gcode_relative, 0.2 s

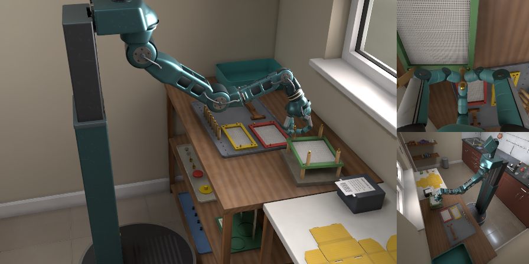R 657 -66 115, -2 2 -100, -80 60 2, 9, tips 0 -12 135, 10 6 136, -11 7 135. Base. Camera -92 -1473 1056, 21 83 -52, 97 -24 0

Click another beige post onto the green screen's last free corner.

G91 G1 X0.3 Y-0.4 Z6.2 A0.0 B0.0 C0.0 S6.2
